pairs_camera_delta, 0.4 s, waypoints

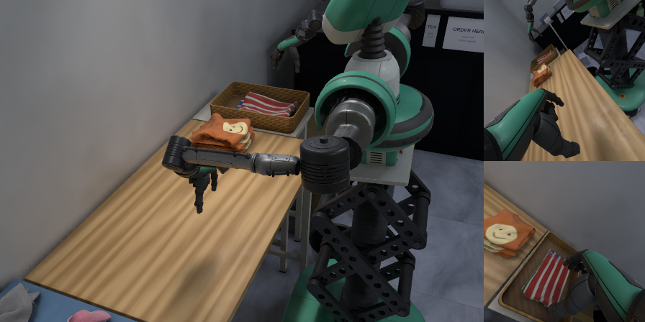R 172 -366 1902, 3 84 54, -91 -21 37, 80, tips 15 -1 125, 21 94 126, 4 94 126, -13 94 122, -27 92 108. L -90 93 1248, 3 83 55, -33 53 -78, 54, tips 15 0 124, 15 -94 126, 7 -44 74, -10 -40 66, -22 -39 59. Base. Camera 978, -3 -84 -55

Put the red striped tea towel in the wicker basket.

R: position x=+0 y=-1 z=-1 thumb thumb_x=+0 thumb_y=+0 thumb_z=+0 index index_x=+0 index_y=+0 index_z=+0 middle middle_x=+0 middle_y=+0 middle_z=+0 ring ring_x=+0 ring_y=+0 ring_z=+0 little little_x=-1 little_y=+3 little_z=-1 | L: position x=+0 y=-1 z=-1 grip=-1 thumb thumb_x=+0 thumb_y=+0 thumb_z=+0 index index_x=+0 index_y=-1 index_z=+0 middle middle_x=+0 middle_y=+0 middle_z=-1 ring ring_x=+0 ring_y=+0 ring_z=+0 little little_x=+0 little_y=+0 little_z=+0 | base forward=+0 left=+0 turn_left=+0.0
